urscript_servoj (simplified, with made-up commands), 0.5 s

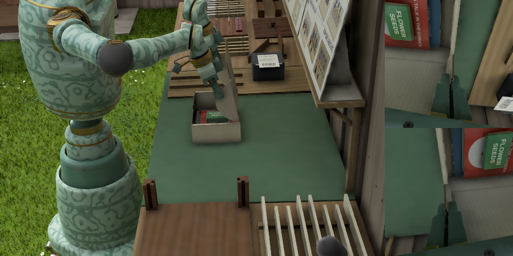R joints 105 57 -103 115 96 -82 77, 516 -260 975, 35 3 -93, -14 99 -2, 2. L joints 96 7 -92 91 99 -102 109, 517 -35 975, 35 -2 -93, 13 99 2, 2. Torso joints 315. Base. Camera 556 -1766 1759, -8 86 -51, 100 5 -7
right: servoj([1.8280, 1.0005, -1.7981, 2.0004, 1.6841, -1.4380, 1.3418])
right: rq_move(251)
left: servoj([1.6690, 0.1302, -1.5991, 1.5911, 1.7239, -1.7805, 1.8987])
left: rq_move(251)
set_torso([0.315])
set_base([0.000, 0.000, 0.0000])

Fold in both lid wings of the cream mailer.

right: servoj([1.7320, 1.0723, -1.8407, 2.2576, 1.2211, -1.4205, 1.8034])
right: rq_move(255)
left: servoj([1.6868, 0.0816, -1.7600, 1.7849, 1.4741, -1.8304, 2.3875])
left: rq_move(255)
set_base([0.000, 0.000, -0.0001])
